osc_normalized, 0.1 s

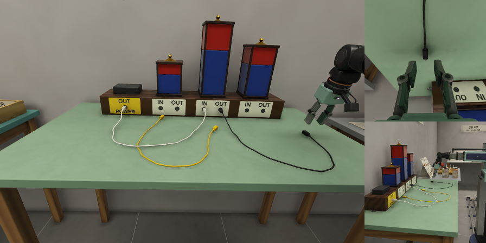R -77 -615 74, -1 -30 -96, 100 -4 0, 34. Camera 430 -9 310, -3 -92 -39, -100 2 3

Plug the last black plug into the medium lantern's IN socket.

[-0.001, -0.013, -0.050, 0.000, 0.000, 0.000, 0.29]
